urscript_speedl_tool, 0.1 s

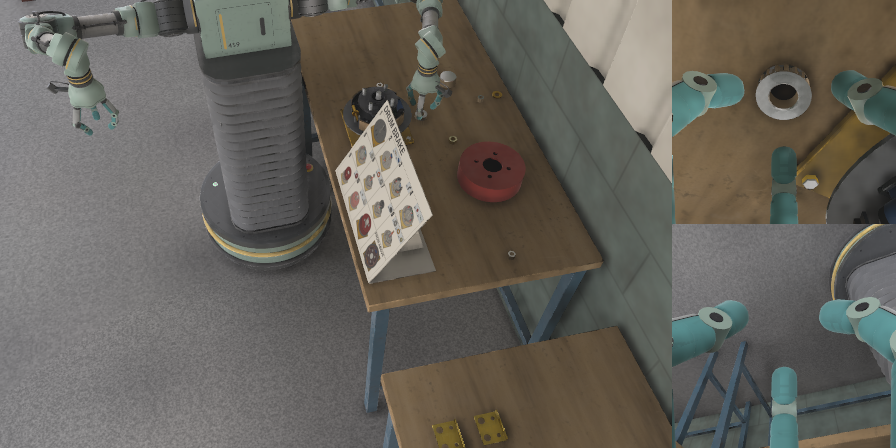R -646 1246 1293, 0 100 0, 59 0 81, 50, tips 0 -33 147, 29 16 147, -29 17 147. L 280 1474 1605, 0 100 0, -27 0 -96, 59, tips 0 40 147, 31 -18 147, -31 -18 147. Base. Camera 1518, 0 80 61, 100 0 0

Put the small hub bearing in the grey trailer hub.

speedl(in_tool([0.000, 0.000, 0.000, 0.00, 0.00, 0.00]), a=5) # right
rq_move(165) # right
set_thumb([0.000, 0.000, 0.000]) # right
set_index([0.000, 0.000, 0.000]) # right
set_middle([0.000, 0.000, 0.000]) # right
speedl(in_tool([-0.004, 0.005, 0.035, 0.00, 0.00, 0.00]), a=5) # left
rq_move(190) # left
set_thumb([0.000, -0.131, -0.030]) # left
set_index([-0.140, 0.084, -0.050]) # left
set_middle([0.145, 0.082, -0.050]) # left
set_base([0.000, 0.000, 0.00])
